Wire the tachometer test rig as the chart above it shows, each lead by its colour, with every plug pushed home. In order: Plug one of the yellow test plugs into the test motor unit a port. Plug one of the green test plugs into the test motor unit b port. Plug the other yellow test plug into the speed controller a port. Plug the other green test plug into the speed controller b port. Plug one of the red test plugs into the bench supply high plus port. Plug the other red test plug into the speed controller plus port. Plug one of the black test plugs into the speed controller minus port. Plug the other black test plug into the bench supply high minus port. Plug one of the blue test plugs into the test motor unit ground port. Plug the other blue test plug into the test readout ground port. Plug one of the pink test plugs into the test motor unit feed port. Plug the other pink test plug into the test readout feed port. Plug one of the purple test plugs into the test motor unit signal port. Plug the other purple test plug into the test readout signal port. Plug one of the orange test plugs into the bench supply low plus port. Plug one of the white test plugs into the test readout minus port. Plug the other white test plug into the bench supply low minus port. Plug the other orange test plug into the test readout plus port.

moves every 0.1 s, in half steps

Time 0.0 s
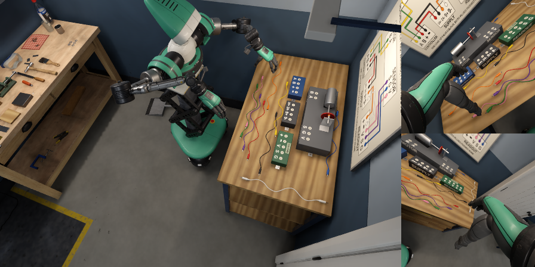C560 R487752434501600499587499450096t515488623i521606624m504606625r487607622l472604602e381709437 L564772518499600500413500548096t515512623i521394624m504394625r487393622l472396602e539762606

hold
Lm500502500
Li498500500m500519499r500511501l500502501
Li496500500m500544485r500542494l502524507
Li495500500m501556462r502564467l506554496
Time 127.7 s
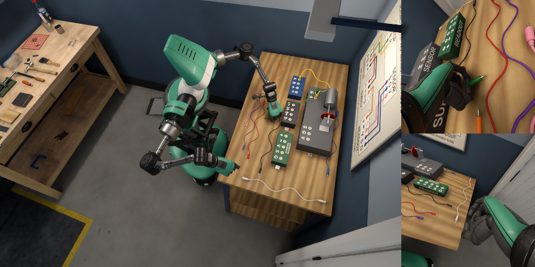C560 R502778367513594532590502457009t517530606i518564608m506543574r490540566l478539559e402777373 L577836469509599505479498598000t518463606i522448607m507457565r490459558l478459553e541785570

Lt500494497i498505497m500500499r500499499l500500499
Lt500499499i498500499m500500503r500500503l501501502
Lt500506502i497490501m500500508r500501504l500501504
Lt499508501i498488501m499500509r500501508l500501507
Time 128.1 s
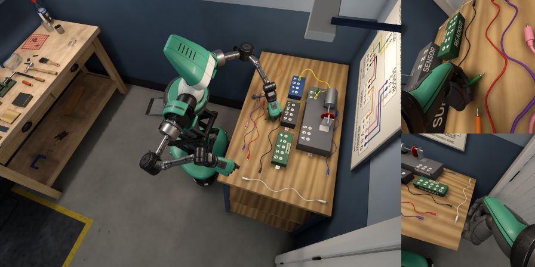C560 R502777367513594532590502457009t517530606i518564608m506543574r490540566l478539559e402777373 L576836469509599505479497598000t518465606i519445606m507457570r490460560l478460555e541785570

Lt500508501i498487502l500501505
Li498490502r500499503l501501504
Lt500502500i498492502r500500502
Lt500499500
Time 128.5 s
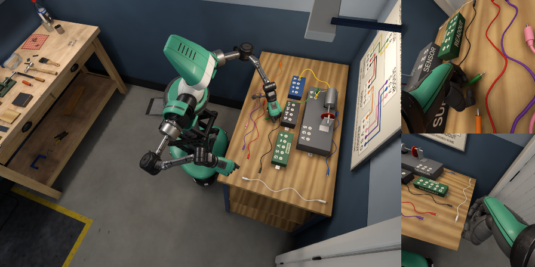C560 R502777367513594532590502457009t517530606i518564608m506543574r490540566l478539559e402777373 L576836469509599504479498598010t518471607i518434607m506457574r491460566l479461560e541785570

L498504499t500499500
L496502499
L494502498i499498502
Li499499502
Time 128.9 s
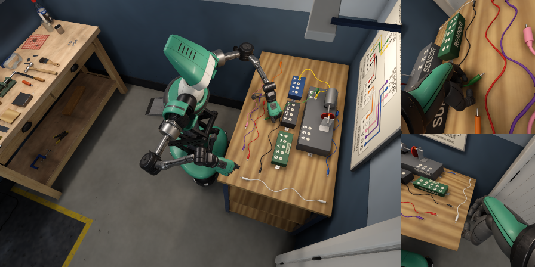C560 R502777367513594532590502457009t517530606i518564608m506543574r490540566l478539559e402777373 L576836469509599504479498598010t518470607i517433607m506457574r491460566l479461560e541785570

Li499500502
Lt500498500i500501501
Lt500496499i501505500
Lt500496500
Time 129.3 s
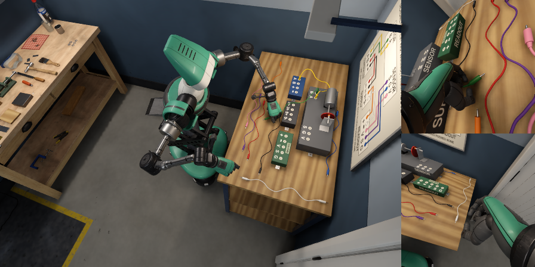C560 R502778367513594532590502457009t517530606i518564608m506543574r490540566l478539559e402777373 L576835468509599504479498598006t518468606i518436608m506457574r491460566l479461560e541785570

Li501505500
Li500505500
hold
Lt500499500i500504501
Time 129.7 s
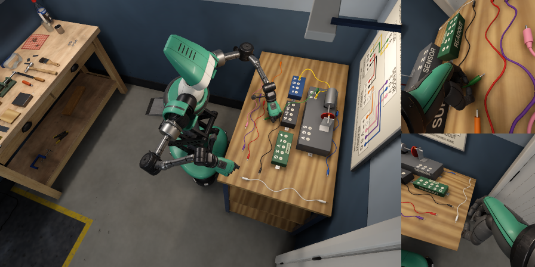C560 R502778367513594532590502457009t517530606i518564608m506543574r490540566l478539559e402777373 L576836468509599504479498598002t518466607i518440607m506457574r491460566l479461560e541785570

Lt500498500i501504501
Lt500497500i501504501
Li501505500
Lt500497500i500505500
